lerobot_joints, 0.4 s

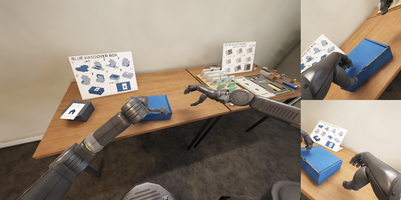R joints 77 93 -83 114 115 -16 -9, 475 -349 943, 32 44 -84, 89 16 42, 62, tips 15 8 124, 21 85 125, 4 86 125, -13 86 122, -28 88 109. L joints 54 3 -57 110 9 -97 48, 473 -88 907, 21 -6 -98, -93 30 -22, 38, tips 15 -20 124, 21 -72 125, 4 -74 125, -12 -75 122, -27 -77 109. Torso joints 239. Base. Head -14 39. Camera 120 -23 1331, 70 -19 -69, -24 -97 2
{"right_j1.pos": 76.5, "right_j2.pos": 92.9, "right_j3.pos": -82.6, "right_j4.pos": 113.7, "right_j5.pos": 114.9, "right_j6.pos": -16.1, "right_j7.pos": -9.4, "right_grip.pos": 65, "right_thumb_x.pos": 15.4, "right_thumb_y.pos": 7.8, "right_thumb_z.pos": 124.2, "right_index_x.pos": 20.6, "right_index_y.pos": 85.1, "right_index_z.pos": 125.1, "right_middle_x.pos": 4.3, "right_middle_y.pos": 85.5, "right_middle_z.pos": 125.3, "right_ring_x.pos": -12.6, "right_ring_y.pos": 86.2, "right_ring_z.pos": 121.5, "right_little_x.pos": -27.6, "right_little_y.pos": 88.0, "right_little_z.pos": 109.4, "left_j1.pos": 54.3, "left_j2.pos": 2.5, "left_j3.pos": -57.3, "left_j4.pos": 109.6, "left_j5.pos": 9.3, "left_j6.pos": -96.7, "left_j7.pos": 47.6, "left_grip.pos": 40, "left_thumb_x.pos": 15.3, "left_thumb_y.pos": -19.5, "left_thumb_z.pos": 124.4, "left_index_x.pos": 21.0, "left_index_y.pos": -71.7, "left_index_z.pos": 124.8, "left_middle_x.pos": 3.9, "left_middle_y.pos": -74.0, "left_middle_z.pos": 125.0, "left_ring_x.pos": -12.5, "left_ring_y.pos": -74.9, "left_ring_z.pos": 122.0, "left_little_x.pos": -27.5, "left_little_y.pos": -76.8, "left_little_z.pos": 109.2, "t1.pos": 238.9, "forward.pos": 0.0, "left.pos": 0.0, "turn_left.pos": 0.0, "pan.pos": -13.9, "tilt.pos": 38.8}

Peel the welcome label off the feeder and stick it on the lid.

{"right_j1.pos": 76.6, "right_j2.pos": 93.0, "right_j3.pos": -82.5, "right_j4.pos": 113.7, "right_j5.pos": 114.8, "right_j6.pos": -16.2, "right_j7.pos": -9.2, "right_grip.pos": 65, "right_thumb_x.pos": 15.5, "right_thumb_y.pos": 8.0, "right_thumb_z.pos": 124.3, "right_index_x.pos": 20.6, "right_index_y.pos": 84.9, "right_index_z.pos": 125.0, "right_middle_x.pos": 4.3, "right_middle_y.pos": 85.6, "right_middle_z.pos": 125.3, "right_ring_x.pos": -12.6, "right_ring_y.pos": 86.3, "right_ring_z.pos": 121.6, "right_little_x.pos": -27.5, "right_little_y.pos": 88.0, "right_little_z.pos": 109.4, "left_j1.pos": 63.1, "left_j2.pos": 2.7, "left_j3.pos": -57.7, "left_j4.pos": 110.1, "left_j5.pos": 16.9, "left_j6.pos": -101.1, "left_j7.pos": 51.2, "left_grip.pos": 41, "left_thumb_x.pos": 15.4, "left_thumb_y.pos": -19.3, "left_thumb_z.pos": 124.4, "left_index_x.pos": 21.4, "left_index_y.pos": -73.5, "left_index_z.pos": 125.3, "left_middle_x.pos": 4.0, "left_middle_y.pos": -74.6, "left_middle_z.pos": 124.8, "left_ring_x.pos": -12.5, "left_ring_y.pos": -74.8, "left_ring_z.pos": 122.0, "left_little_x.pos": -27.4, "left_little_y.pos": -77.3, "left_little_z.pos": 109.3, "t1.pos": 238.2, "forward.pos": 0.0, "left.pos": 0.0, "turn_left.pos": 0.0, "pan.pos": -13.8, "tilt.pos": 38.8}
